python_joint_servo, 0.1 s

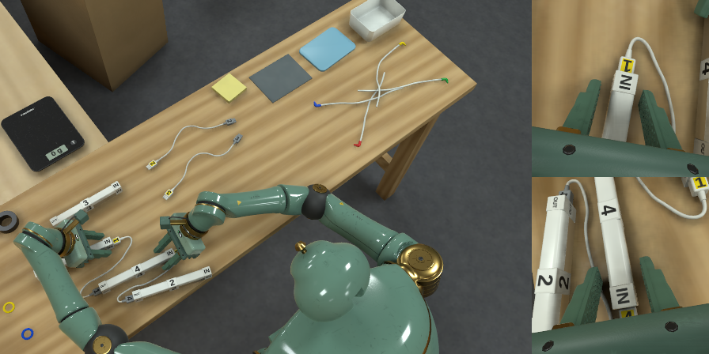R joints 97 -8 -65 75 -129 81 -33, 561 229 23, 5 68 -73, 100 -8 -1, 42. L joints 114 44 -82 46 -101 122 -132, 676 342 22, -6 -58 -81, -99 11 0, 42. Torso joints 98. Camera 53 352 1414, 36 -30 -88, -56 -82 6
right.servo_j([1.702, -0.142, -1.138, 1.311, -2.246, 1.411, -0.572])
right.gripper.move(0.042)
left.servo_j([1.990, 0.773, -1.436, 0.796, -1.771, 2.127, -2.312])
left.gripper.move(0.042)
torso.move(0.098)

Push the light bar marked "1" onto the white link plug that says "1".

right.servo_j([1.708, -0.150, -1.115, 1.308, -2.259, 1.438, -0.583])
left.servo_j([2.007, 0.775, -1.440, 0.799, -1.776, 2.142, -2.313])
torso.move(0.097)
